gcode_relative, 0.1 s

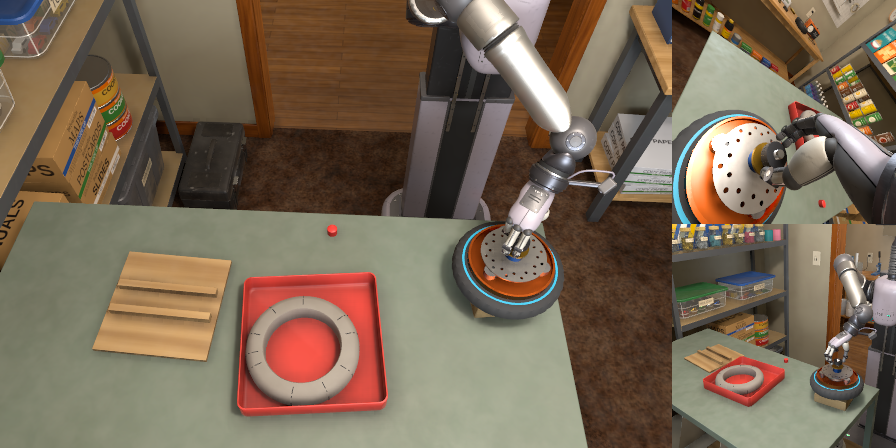R 570 -5 171, 0 0 -100, 79 -61 0, 40, tips 12 13 104, 20 65 105, 5 65 106, -8 35 50. Base. Camera 1128 -301 984, -58 -3 -81, -5 100 0

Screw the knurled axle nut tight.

G91 G1 X0.1 Y0.4 Z0.3 A-0.1 B0.0 C11.7 S40.8
